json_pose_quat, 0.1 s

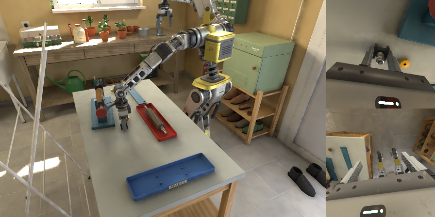R 436 32 412, 0 0 -100, 0 -100 0, 110. L -10 710 24, 0 0 -100, 91 -41 0, 36. Base. Camera -908 1183 720, 66 -56 -51, -65 -76 0
{"right": {"position": [0.436, 0.032, 0.412], "rotation": [0.000, 1.000, -0.001, 0.001], "gripper": 0.110}, "left": {"position": [-0.010, 0.710, 0.024], "rotation": [0.001, -0.839, -0.544, 0.000], "gripper": 0.036}, "base": [0.000, 0.000, 0.000]}

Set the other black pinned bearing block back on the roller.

{"right": {"position": [0.436, 0.031, 0.412]}, "left": {"position": [-0.009, 0.710, 0.056], "gripper": 0.000}}
